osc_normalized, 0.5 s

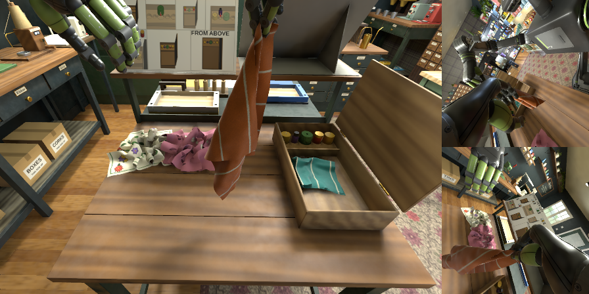R 469 -50 475, 31 -7 -95, 70 69 18, 0, tips 11 45 125, 21 51 126, 2 52 127, -13 47 122, -28 49 109. L 426 182 436, 18 -27 -95, 43 89 -17, 40, tips 15 -19 125, 21 -74 125, 4 -74 125, -13 -75 122, -27 -77 109. Base. Head 0 40. Camera 108 14 538, 76 -1 -65, 0 -100 1

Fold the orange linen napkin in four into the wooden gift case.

[0.000, 0.000, 0.000, 0.000, 0.000, 0.000, 1.00, 0.000, 0.000, 0.000, 0.000, 0.000, 0.000, 0.000, 0.000, 0.000, 0.000, 0.000, 0.000, 0.000, 0.000, 0.000, 0.000, 0.000, 0.000, 0.000, 0.000, 0.000, 0.15, 0.000, 0.000, 0.000, 0.000, 0.000, 0.000, 0.000, 0.000, 0.000, 0.000, 0.000, 0.000, 0.000, 0.000, 0.000, 0.000, 0.000, 0.000, 0.000, 0.000]
